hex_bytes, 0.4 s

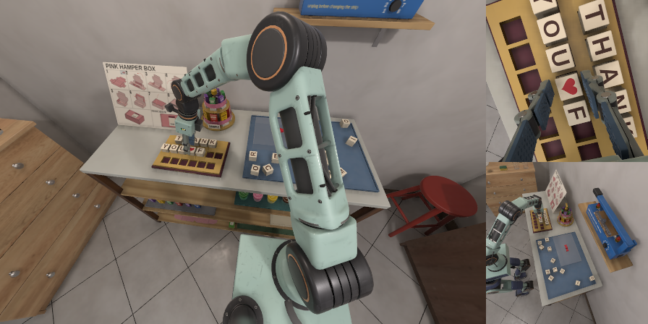R -239 542 485, -24 97 5, 19 0 98, 43. Base. Camera 1431, 0 81 59, 100 0 0

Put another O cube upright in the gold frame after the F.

49477C6836E9745D0CA89800800800
